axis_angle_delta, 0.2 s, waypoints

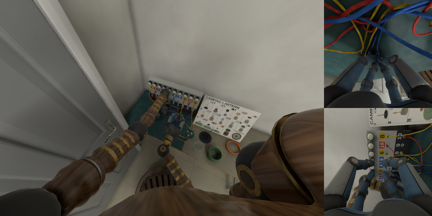R 511 -223 215, 81 -59 0, 42 57 -71, 36, tips 0 -27 179, 28 0 179, 0 28 179, -28 0 179. L 662 -73 26, -15 28 -95, -32 -92 -22, 0, tips 0 10 180, 12 -2 181, 0 -6 182, -10 2 181. Base. Head -10 54. Camera 106 -15 946, 57 -11 -81, -18 -98 0

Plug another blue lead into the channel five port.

right position: 0.0 0.0 0.0; gripper: 3.5; thumb: 0.0 0.0 0.0; index: 0.1 0.0 0.0; middle: 0.0 0.0 0.0; ring: 0.0 0.0 0.0
left position: -0.1 0.0 0.2; rotation: 0.77 0.63 0.11 0.2; thumb: 0.0 -3.4 -2.6; index: -5.0 0.2 -4.4; middle: 0.0 5.0 -4.3; ring: 4.9 -0.2 -4.3
base: 0.0 0.0 0.0
head: 0.0 -0.1
